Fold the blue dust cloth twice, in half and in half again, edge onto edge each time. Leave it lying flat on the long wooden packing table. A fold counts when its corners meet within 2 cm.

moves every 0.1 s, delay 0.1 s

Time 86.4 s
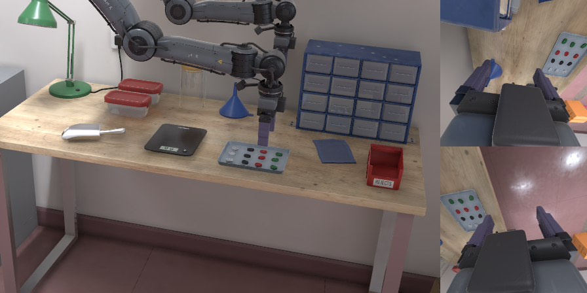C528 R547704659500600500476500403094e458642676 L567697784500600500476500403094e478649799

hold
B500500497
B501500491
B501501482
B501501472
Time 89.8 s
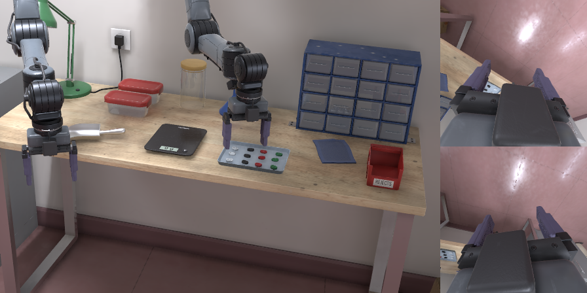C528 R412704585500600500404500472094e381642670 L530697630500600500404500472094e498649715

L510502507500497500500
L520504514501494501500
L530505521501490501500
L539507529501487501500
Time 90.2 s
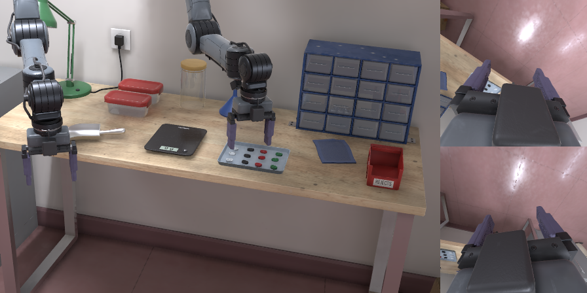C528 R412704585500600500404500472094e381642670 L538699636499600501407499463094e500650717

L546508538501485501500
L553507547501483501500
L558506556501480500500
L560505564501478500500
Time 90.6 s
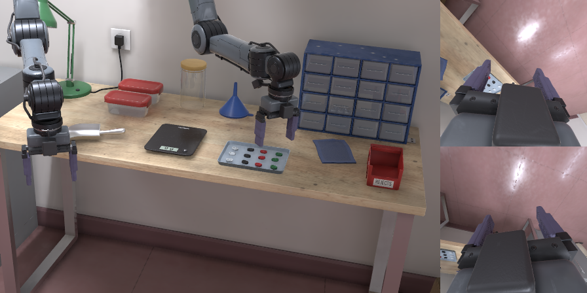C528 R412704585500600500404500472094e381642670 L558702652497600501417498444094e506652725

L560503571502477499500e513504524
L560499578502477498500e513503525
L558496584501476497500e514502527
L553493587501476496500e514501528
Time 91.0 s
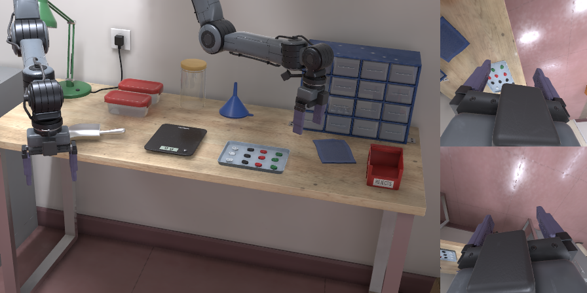C528 R412704585500600500404500472094e381642670 L588702689499600502446501416094e512653736

L547489588502477495500e513500528
L540485587502478495500e512499527
L534483583501479495500e511498526
L527483576501481495500e510498524
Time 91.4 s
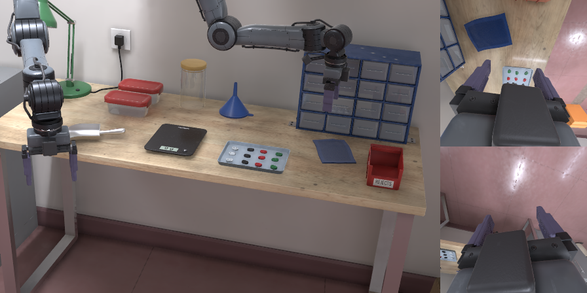C528 R412704585500600500404500472094e381642670 L605697723504600504474505404094e517653748

L521483567502483495500e508498521
L515484557502486495500e507497518
L510486547501489496500
L507489535501492497500
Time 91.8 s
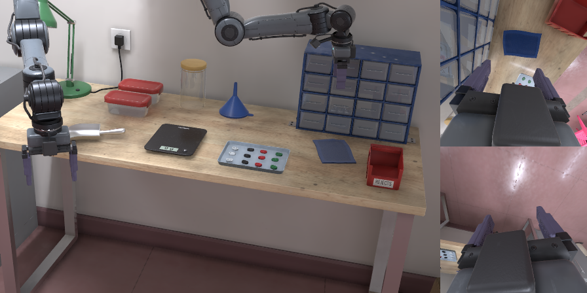C528 R412704585500600500404500472094e381642670 L614689753510599507500507400094e520652755

L504493522501495498500
L502497510500497499500
hold
hold
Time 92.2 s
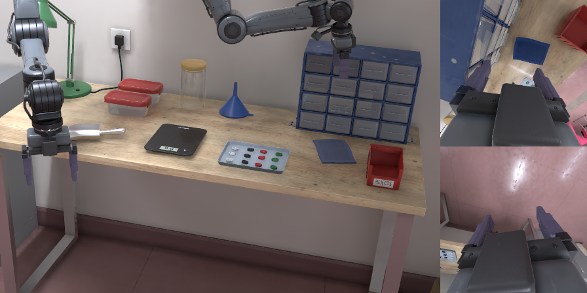C528 R412704585500600500404500472094e381642670 L615687759512599508506508400094e521651757

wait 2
R500501500 L500501500
R500505500e500505500 L500505500e501505499
R500510500e500511500 L500510500e501511499
R500515500e500517500 L500515500e501516500
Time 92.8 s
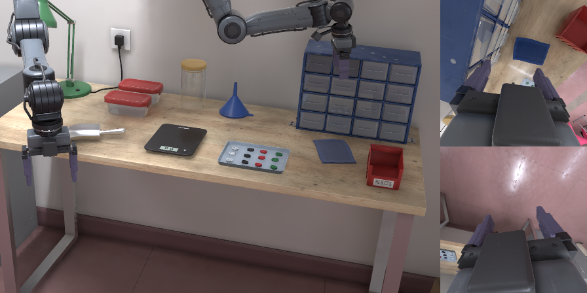C528 R412706585500600500404500472094e381644670 L615689759512599508506508400094e521654757

R500519500e500519500 L500519500e500519500
R500524500e500520500 L500524500e499521501
R500525500e500520500 L500525500e499521501
R500523500e500520500 L500524500e499521501
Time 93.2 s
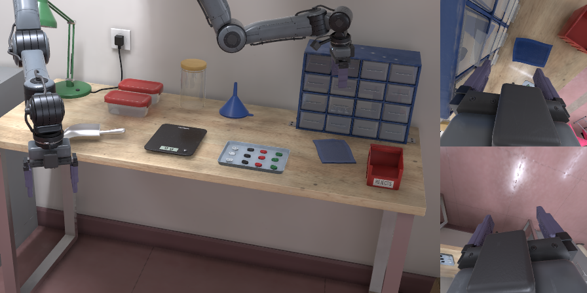C528 R412716585500600500404500472094e381653670 L615698759512599509506508400094e521662758

R500521500e500520500 L500521500e500520500
R500519500e500520500 L500519500e500520499
R500519500e500520500 L500519500e500520500
R500520500e500520500 L500520500e500520500
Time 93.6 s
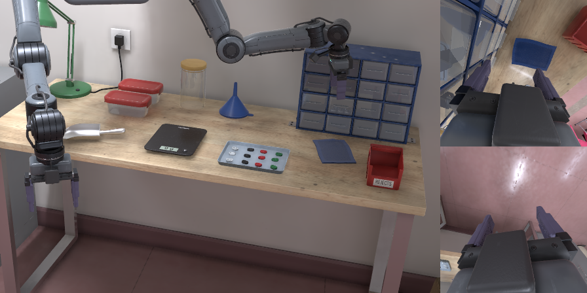C528 R412725585500600500404500472094e381662670 L615707759512599508506508400094e521671758

R500520500e500520500 L499519500e500520500
R500520500e500520500 L500520500e500520500
R500519500e500520500 L500519500e501520500
R500519500e500520500 L500519500e501520500
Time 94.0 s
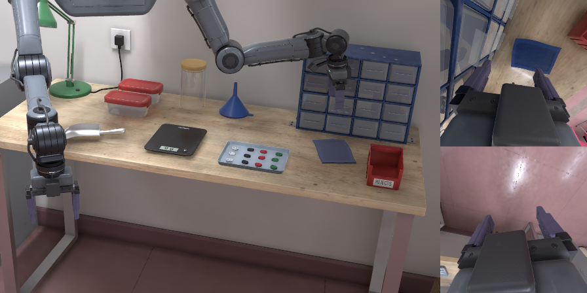C528 R412735585500600500404500472094e381670670 L615717759512599508506508400094e521680758

R500520500e500520500 L500520500e500520500
R500521500e500520500 L500521500e500520500
R500520500e500520500 L500520500e500520500
R500520500e500520500 L500520500e500520500
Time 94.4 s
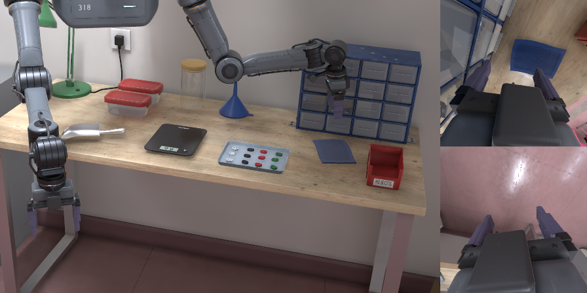C528 R412743585500600500404500472094e381679670 L615725759512599508506508400094e521689758

R500519500e500520500 L500519500e500520500
R500519500e500520500 L500519500e500520500
R500519500e500520500 L500519500e501520500
R500518500e500520500 L500518500e501520500
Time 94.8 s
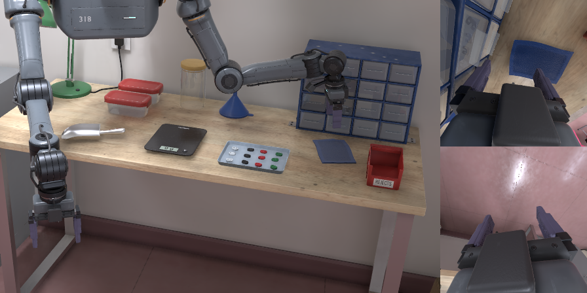C528 R412752585500600500404500472094e381688670 L615735759512599508506508400094e521698758

R500515500e500521501 L500514500e501520499
R500509500e500516501 L500509500e501514499
R500504500 Le501506499
hold
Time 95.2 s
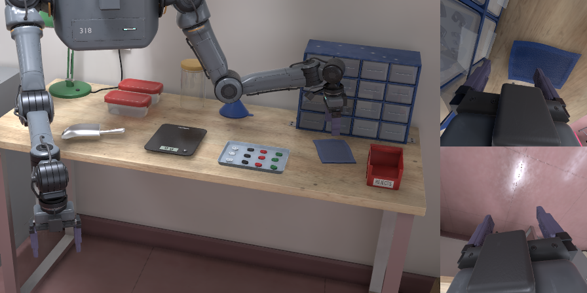C528 R412757585500600500404500472094e381695670 L615739759512599508506508400094e521704757

hold
L500502500
R500500500
L500501500500500500460
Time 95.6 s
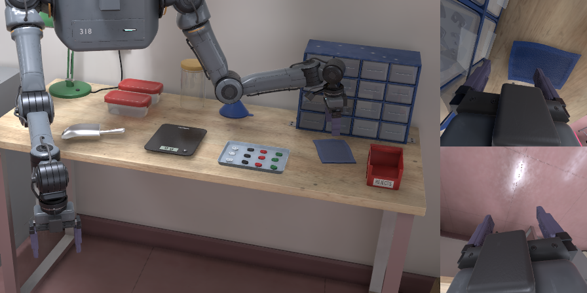C528 R412757585500600500404500472094e381695670 L615739759512599508506508400094e521704757

L500500500500500500460
L500500500500500500460
hold
L500500500500500500460
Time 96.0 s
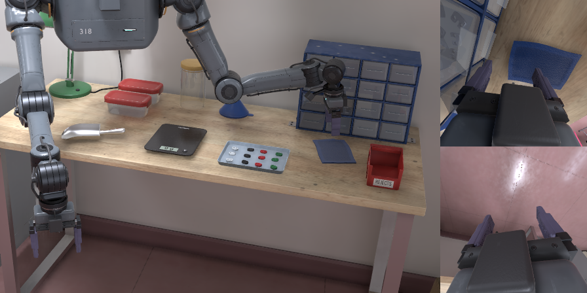C528 R412757585500600500404500472094e381695670 L615739759512599508506508400074e521704757

L500500500500500500463
hold
hold
hold
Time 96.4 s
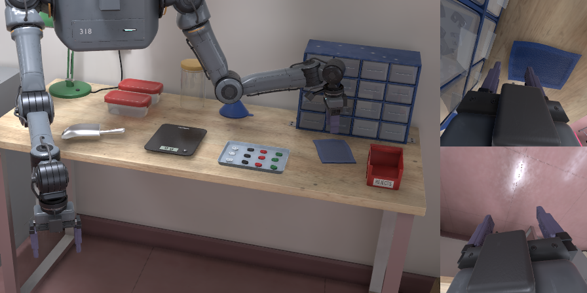C528 R412757585500600500404500472094e381695670 L615739759512599508506508400038e521704757

hold
L500502500
L499510502500500502500
L497519504500499504500
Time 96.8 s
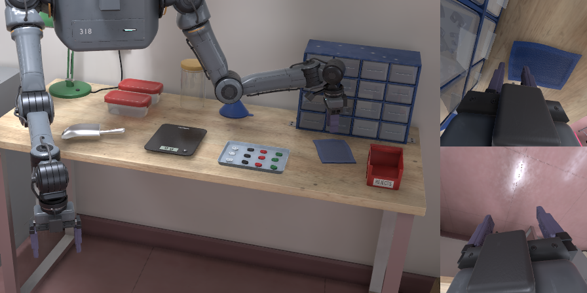C528 R412757585500600500404500472094e381695670 L615742760509599508506508400037e521704757

L498522503499499505500
L499520501499499506500
L500517500499500505500
L500515500498500504500
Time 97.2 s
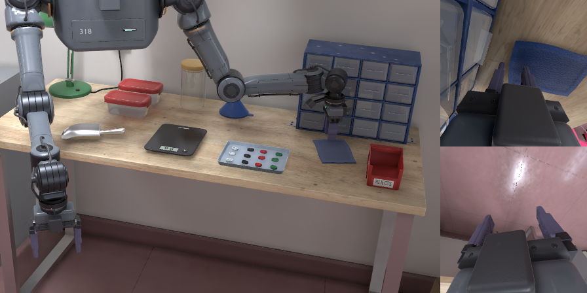C528 R412757585500600500404500472094e381695670 L614751761501600507506507400037e524702758

L500513500497500503500
L500510500496500501492
L499508500496500500500
L497508499497500500482
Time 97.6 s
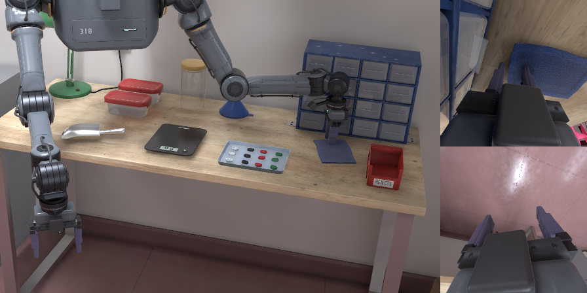C528 R412757585500600500404500472094e381694670 L615752761500600501506501400034e525702757

hold
hold
L496507502501499500497
L497507501501499500490
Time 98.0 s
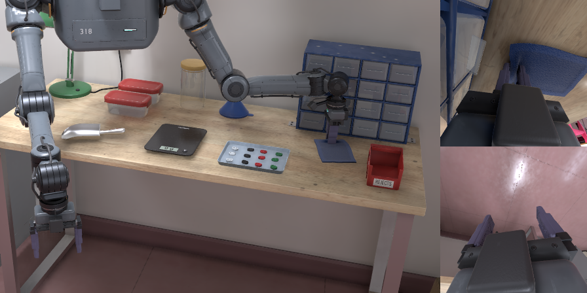C528 R412757585500600500404500472094e381694670 L615753760501600499506499400011e525702756

L496507501501500501500
L496507501501500501497
hold
hold
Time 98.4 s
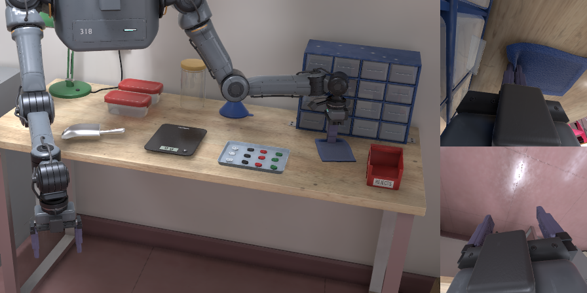C528 R412757585500600500404500472094e381694670 L615753760501600499506499400006e525702756

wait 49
L496505501502500501500
L496492498506500501500
L497476493511500501500
L500469485513500501500
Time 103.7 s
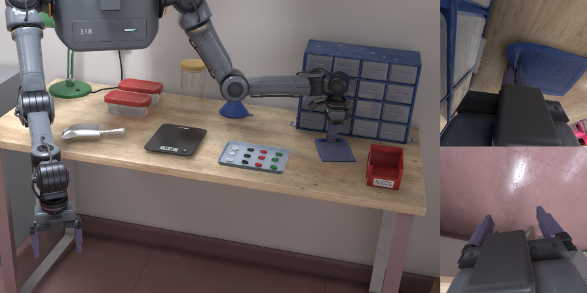C528 R411757585500600500404500472094e381695670 L614748758500600508507508401006e525702757

L503471479513500501500
L503480475512500501500
L501488475510500501500
L500495481507500501500
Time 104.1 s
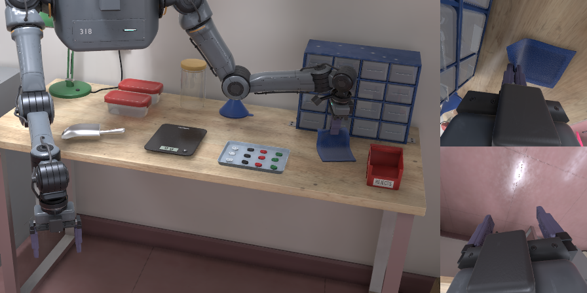C528 R412757585500600500404500472094e381695670 L615739750499597524506524403006e530699758

L501498488504500500500
L501500495502500500500
L500500499
hold
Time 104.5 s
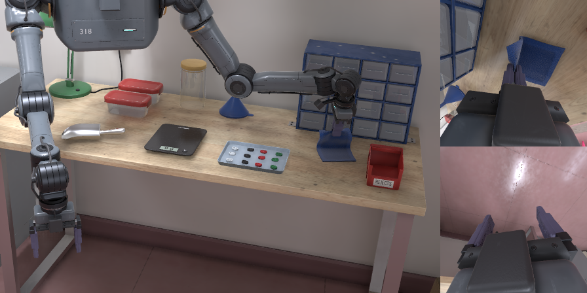C528 R412757585500600500404500472094e381695670 L615738745498595530506530405006e531698757

hold
hold
L501502486507501501500
L502504474514501501500
L503506470516500501500
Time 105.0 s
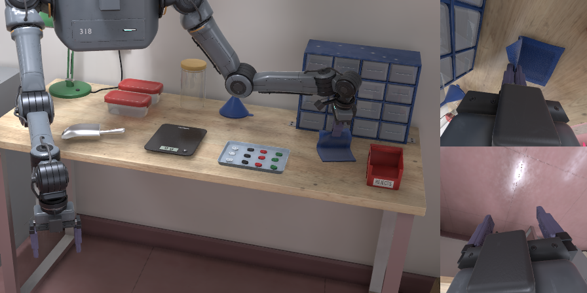C528 R412757585500600500404500472094e381695670 L615739739498592540505540408006e535695756

L502509473516500501500
L501513479516500501500
L500516483516501501500
L500518487515501501500
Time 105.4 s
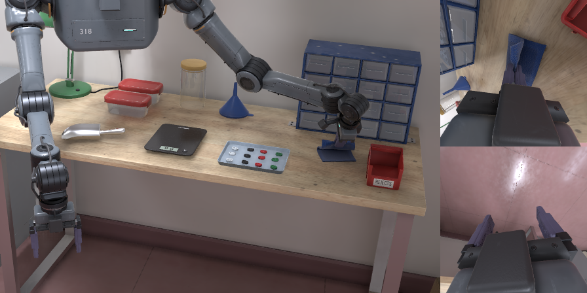C528 R412757585500600500404500472094e381695670 L616743730497581559504559419005e544686746

L500516492514501501514
L501509498509500500500
L501503500503500500500
hold
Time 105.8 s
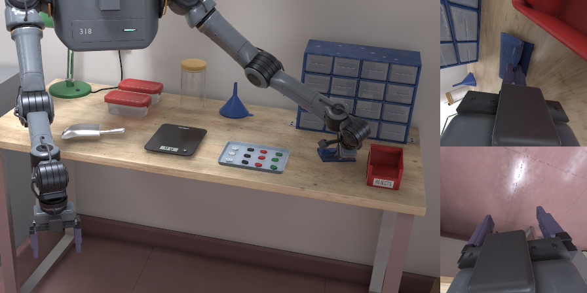C528 R412757585500600500404500472094e381695670 L616748728496569572504572431014e548679736

hold
hold
R500500500 L499500498499500500500
L500496492497500500500
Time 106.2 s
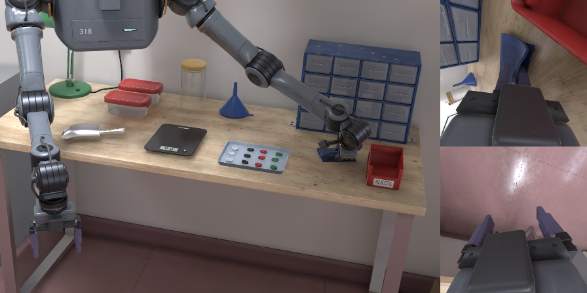C528 R412757585500600500404500472094e381695670 L616748728497570572503572430019e548680736

L501493484493500500500
L501488478488500499500
L501485479485499499517
L502489491488493497500
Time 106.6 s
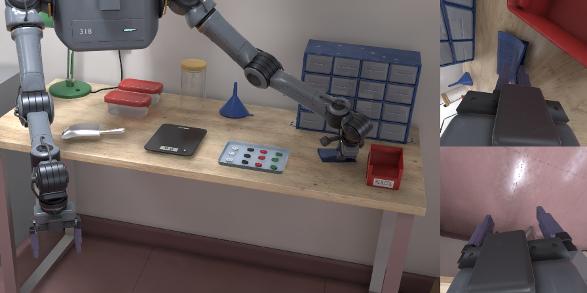C528 R412757585500600500404500472094e381695670 L616743719497581559504559420019e546683738

L503496502493486496500
L503500506496483496500
L503500507497482496500
L503500506497482495500
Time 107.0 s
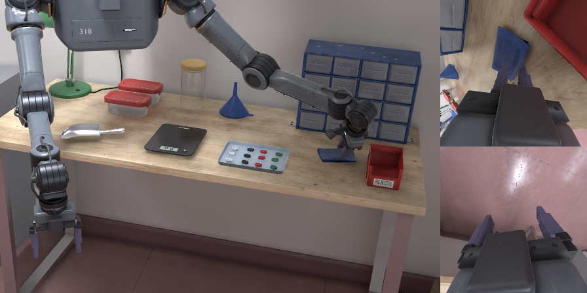C528 R412757585500600500404500472094e381695670 L617742720490585551524552418037e547682739

L503500506496482495500
L503500507496483496500
L503500507497483496500
L504499506497483495500
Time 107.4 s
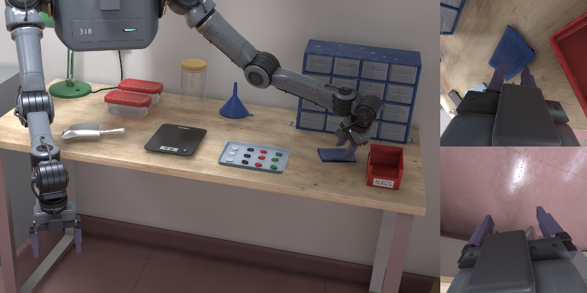C528 R412757585500600500404500472094e381695670 L619743723483589543549545425036e548681739

L504499506496483495500
L504500506496483496500
L504500506497483496500
L504499505497483495500
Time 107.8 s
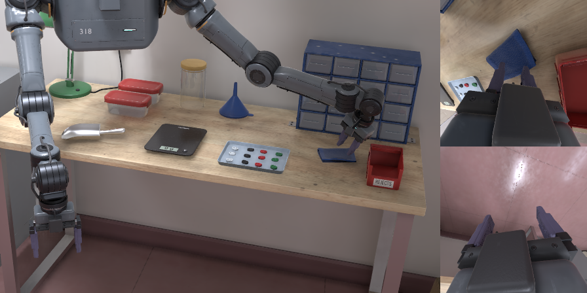C528 R412757585500600500404500472094e381695670 L621742726479592532570537439036e548680740

L504500506496483495500
L504500506496483496500
L504500506497483496500
L505499505497482496500
